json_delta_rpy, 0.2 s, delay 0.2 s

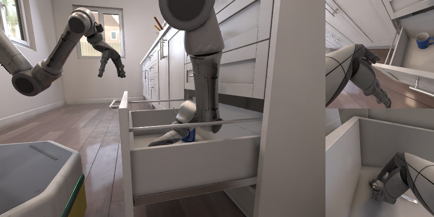R 352 -386 16, -36 -20 -91, -47 89 -1, 24, tips 14 22 134, 17 78 136, 7 47 80, -11 43 71. L 484 -48 340, 0 0 -100, -100 0 0, 104, tips 9 10 133, 25 -112 135, 7 -113 135, -11 -113 131. Camera -10 -636 308, 83 53 -18, 54 -84 -2

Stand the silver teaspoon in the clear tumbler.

{"right": {"grip": 0.05, "thumb": {"thumb_x": 0.1, "thumb_y": 1.6, "thumb_z": 0.1}, "index": {"index_x": 0.1, "index_y": -2.8, "index_z": 0.1}}}
